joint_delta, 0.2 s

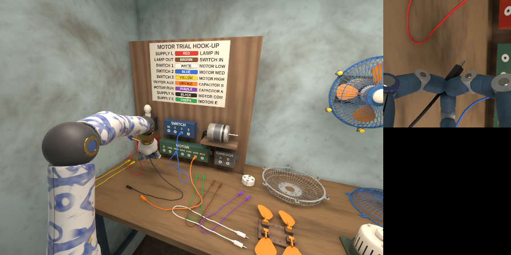R joints -33 9 -22 99 21 44 28, 567 168 120, 45 29 -85, 83 -49 27, 2, tips 0 -10 132, 6 3 130, -8 6 132. Torso joints 326. Base. Camera -66 -306 547, 88 35 -33, 37 -93 2

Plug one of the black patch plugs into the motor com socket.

R453506470524417404689498t500506496i495497497m508494494 B500500500
